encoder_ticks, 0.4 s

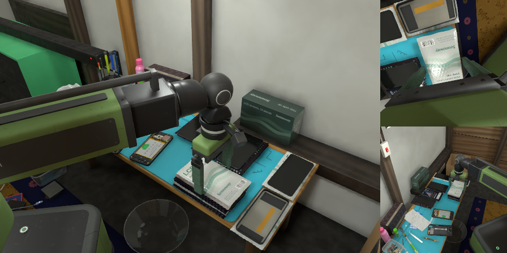R joints 72 69 0 -90 -116, 235 -559 60, 0 0 -100, -69 72 0, 110. Torso joints 135. Camera -300 -461 635, 79 -6 -61, -10 -99 -3
2864,69,2050,1022,732,110,135

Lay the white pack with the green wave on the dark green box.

2864,69,2051,1023,732,102,134
